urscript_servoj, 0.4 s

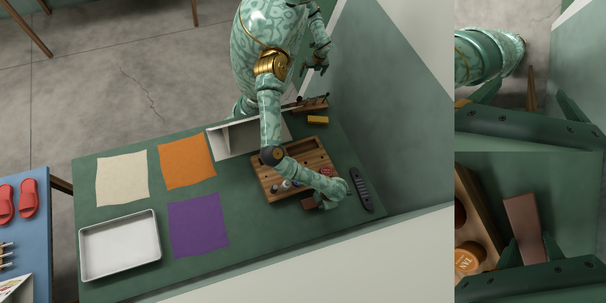R joints 43 69 -55 74 -126 84 -58, 424 -544 837, 1 1 -100, 57 -82 0, 49. L joints 26 40 -61 135 86 -132 53, 255 154 847, 0 0 -100, 93 36 0, 110. Torso joints 361. Base. Camera 106 -910 2000, -12 37 -92, 95 31 0
servoj([0.7515, 1.2060, -0.9517, 1.2978, -2.2036, 1.4635, -1.0062]) # right
rq_move(141) # right
servoj([0.4556, 0.6945, -1.0693, 2.3513, 1.5041, -2.3049, 0.9265]) # left
rq_move(0) # left
set_torso([0.361])
set_base([0.000, 0.000, 0.0000])

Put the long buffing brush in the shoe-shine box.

servoj([0.7740, 1.2277, -0.9520, 1.3305, -2.2090, 1.4996, -1.0052]) # right
rq_move(165) # right
servoj([0.4547, 0.6955, -1.0688, 2.3522, 1.5029, -2.3039, 0.9255]) # left
